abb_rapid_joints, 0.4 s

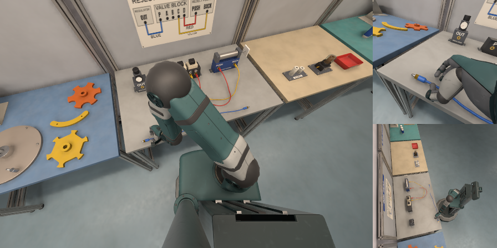R joints -56 42 140 -49 44, 275 381 879, -19 46 -87, 92 38 0, 12, tips 17 28 106, 17 66 108, 7 44 74. Torso joints 698. Base. Head 0 64. Camera 2 174 1628, 44 0 -90, 0 -100 0
MoveAbsJ [-56.0,42.2,140.5,-48.9,43.6], vmax, fine, tool0;
g_MoveTo 11.6;
Set_thumb [17.0,28.1,106.3];
Set_index [17.5,65.7,107.9];
Set_middle [6.6,43.6,74.1];
Set_torso [697.8];
Set_base [0.0,0.0,0.0];
Set_head [0.2,64.0];

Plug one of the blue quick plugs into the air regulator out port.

MoveAbsJ [-57.6,46.5,137.4,-50.4,43.8], vmax, fine, tool0;
g_MoveTo 11.5;
Set_thumb [17.1,28.3,106.8];
Set_index [17.0,65.0,107.7];
Set_middle [6.6,43.6,74.2];
